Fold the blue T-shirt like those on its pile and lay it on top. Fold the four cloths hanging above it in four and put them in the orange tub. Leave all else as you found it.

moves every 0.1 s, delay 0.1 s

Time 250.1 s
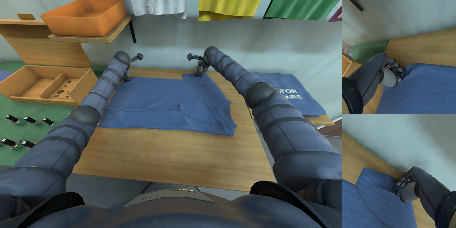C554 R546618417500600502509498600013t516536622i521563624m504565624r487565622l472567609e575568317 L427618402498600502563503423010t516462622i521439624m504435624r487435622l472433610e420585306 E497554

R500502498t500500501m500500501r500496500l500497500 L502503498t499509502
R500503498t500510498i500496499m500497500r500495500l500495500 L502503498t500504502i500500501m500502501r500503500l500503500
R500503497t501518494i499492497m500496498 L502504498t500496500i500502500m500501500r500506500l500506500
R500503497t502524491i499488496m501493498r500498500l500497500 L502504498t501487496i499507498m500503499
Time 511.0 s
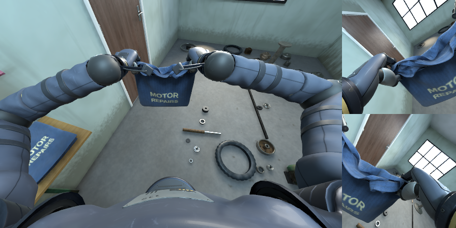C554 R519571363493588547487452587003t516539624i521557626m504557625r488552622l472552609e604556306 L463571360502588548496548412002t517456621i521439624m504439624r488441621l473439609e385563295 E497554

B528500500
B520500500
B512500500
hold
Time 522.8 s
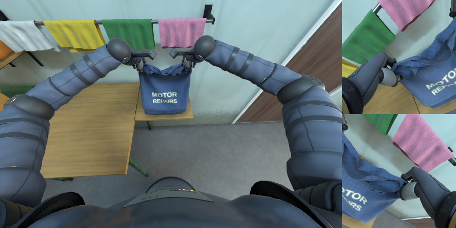C554 R517587386497598520486480597003t517539624i521557626m504557625r488551622l472552609e592558312 L462587382501598520495520402002t516456621i521439624m504439624r488442621l473440609e396565301 E497554

R499507513 L498507513501500500500
R499507512501500500500 L498507513502500500500
R499508512502500500500 L499508513502500500500
R499509512 L499508512502500500500
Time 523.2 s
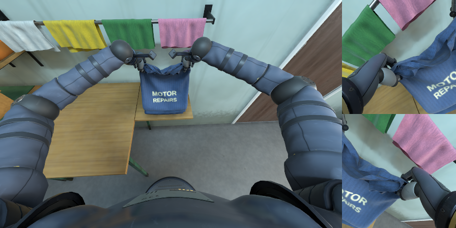C554 R517590392497598521485479597003t517539624i521557626m504557625r488551622l472552609e589559313 L461590388501598521495521402002t516456621i521439624m504439624r488442621l473440609e398566303 E497554

R499509511502500500500 L498509511502500500500
R498508510502500501500 L498508510
R499507508502500501500 L499507509502500500500
R500505506 L500505507
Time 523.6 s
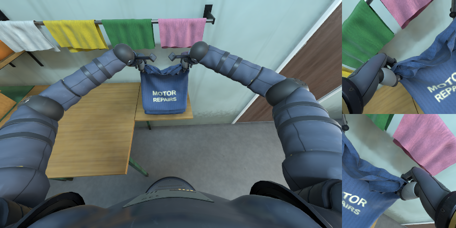C554 R516594397496597523486476596003t517539624i521557626m504557625r488551622l472552609e587561314 L460594393501597523495523403002t516456621i521439624m504439624r488442621l473440609e400568303 E497554

R500503504501500500500 L500504504
R500501502
hold
hold
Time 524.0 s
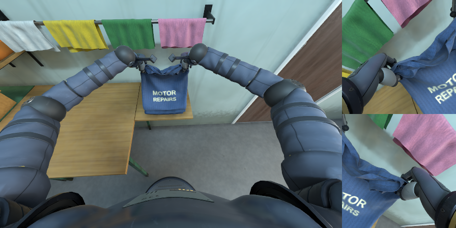C554 R516596398496597525486475596003t517539624i521557626m504557625r488551622l472552609e586563314 L460596395501597525495525403002t516456621i521439624m504439624r488442621l473440609e401569303 E497554

hold
hold
L500500500
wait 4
R499499499 L499499498
R497500497500499500500 L497499496 B503500498
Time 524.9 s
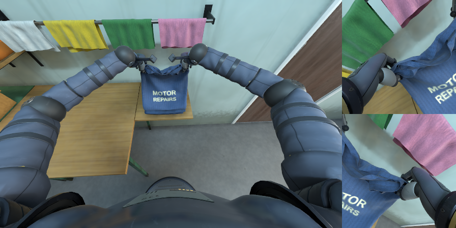C554 R516596398496597525486475596003t517539624i521557626m504557625r488551622l472552609e586563314 L460596395501597525495525403002t516456621i521439624m504439624r488442621l473440609e401569303 E497554

R496500494 L496500493500499500500 B506500494
R496500493e503497499 L496500492 B508500491
R495501492500499500500 L496501490500499500500 B510500489
R493499489500498500500 L493499486e487498492 B512500487
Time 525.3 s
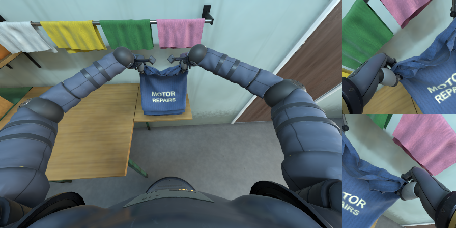C554 R515596396496597525485475596003t517539624i521557626m504557625r488551622l472552609e587562314 L459596392501597525496525403002t516456621i521439624m504439624r488442621l473440609e399569302 E497555

R490500487 L490499483500498500500 B513500485
R487500486500498500500 L487499482500497500500 B514500484
R484500485499497500500 L485500481500497500500 B515500484
R484500486499497500500 L484500481499497500500 B515500484
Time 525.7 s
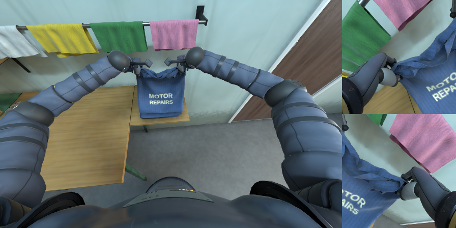C554 R510596391495597525482475595003t517539624i521557626m504557625r488551622l472552609e587563314 L455596386500597525499525403002t516456621i521439624m504439624r488442621l473440609e393569298 E497554

R483500486500497500500 L484501480499498500500 B515500484
R483500486500497500500 L484500480500497500500 B514500484
R484499487500497500500 L485499481500497500500 B513500486
R485499488500497500500 L486500483499497500500 B511500488
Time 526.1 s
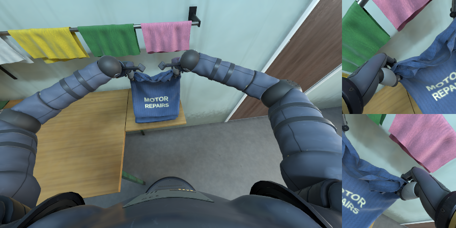C554 R502596384494597524478475594003t517539624i521557626m504557625r488551622l472552609e584564315 L447596376499597525504525403002t516456621i521439624m504439624r488442621l473440609e384570291 E497554

R485499490500497500500 L486500486 B510500490
R487500492500498500500e494496503 L488499489500498500500 B507500492
R490500495500498500500e496497502 L490499491500498500500 B505500495
R492499497 L492499494500498500500
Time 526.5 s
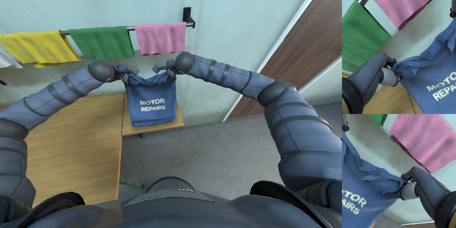C554 R496596381493597524474475593003t517539624i521557626m504557625r488551622l472552609e581563316 L441596371498597525507525403002t516456621i521439624m504439624r488442621l473440609e380569285 E497554

R494499498500499500500 L495499496 B501500501
R497499496 L497500495 B503500504
R500499494 L500500493 B506500507
R503500493 L502500493 B508500510
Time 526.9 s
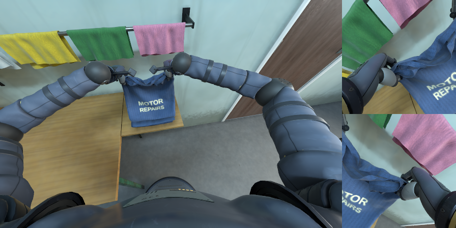C554 R494596380493597524473475593003t517539624i521557626m504557625r488551622l472552609e580563317 L439596369498597525508525403002t516456621i521439624m504439624r488442621l473440609e379569284 E497555

R506501491500501500500 L505500493500501500500e499498499 B510500512
R510500488500502500500 L509499492500502500500e499497500 B513500513
R512500486500502500500 L512499491500502500500 B514500514
R514500486499502500500 L514500490500502500500 B514500515
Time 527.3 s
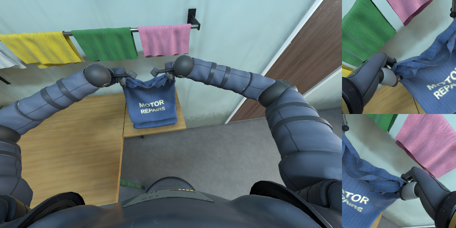C554 R497596376493597524474475593003t517539624i521557626m504557625r488551622l472552609e583564315 L441596366498597525507525403002t516456621i521439624m504439624r488442621l473440609e378569284 E497554

R515500485499502500500 L514501490500503500500 B515500517
R516499484500503500500 L515500489500503500500 B516500517
R516500485500503500500 L515500490499503500500 B515500516
R516500486500503499500 L515500491499503500500 B514500514
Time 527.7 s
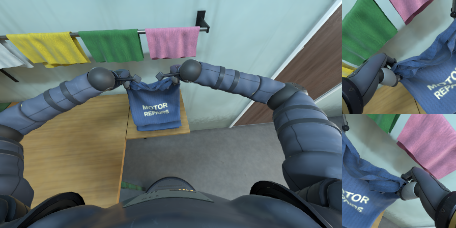C554 R503596369494597524478475594003t517539624i521557626m504557625r488551622l472552609e589565312 L447596361499597525503525403002t516456621i521439624m504439624r488442621l473440609e379570285 E497554

R516500486500503500500 L515499492500503500500 B513500513
R515500488500503500500 L515499493500503500500 B511500512
R513500490e511497494 L513499495500502500500 B509500510
R511499492499502500500e510496495 L510499496500502500500 B507500508
